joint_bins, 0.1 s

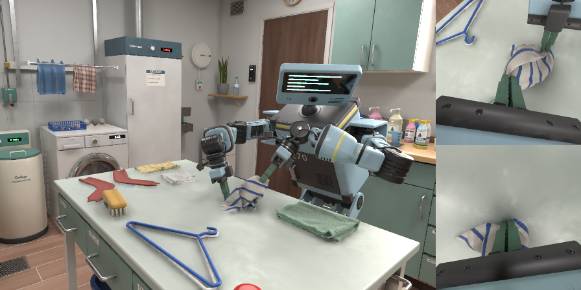R joints 123 -4 -91 32 -71 89 -87, 638 6 875, -17 26 -95, -85 -53 1, 2. L joints 117 43 -72 112 63 -78 14, 599 147 975, 60 -22 -77, -69 -63 -36, 3. Torso joints 337. Base. Camera 1402 835 1300, -64 -74 -20, -76 65 3

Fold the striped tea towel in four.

128 127 128 126 128 128 127 2 128 128 128 128 128 128 128 0 128 128 128 128
